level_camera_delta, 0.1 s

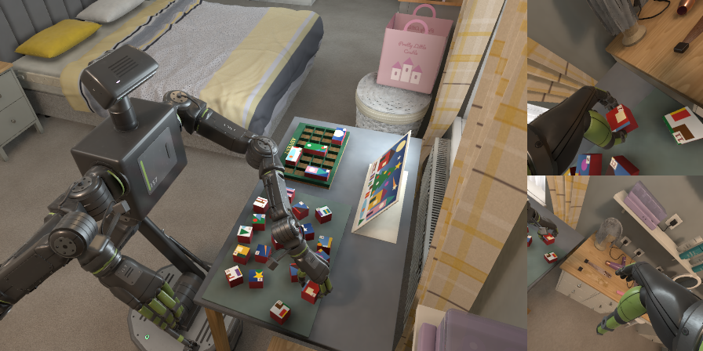R -254 733 416, 0 100 -1, 93 0 -36, 96, tips 15 -12 123, 21 106 124, 4 106 125, -13 107 122, -28 104 102. L 105 1072 644, 0 100 0, -83 0 55, 41, tips 15 -18 124, 23 -74 125, 6 -74 125, -10 -42 56, -22 -41 51. Base. Camera 1909, -3 68 73, 100 4 0

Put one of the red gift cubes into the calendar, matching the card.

R500500500t500500500 L501476513500497500485t501486498i499506499m500508498r500500500l500500500 B500500500
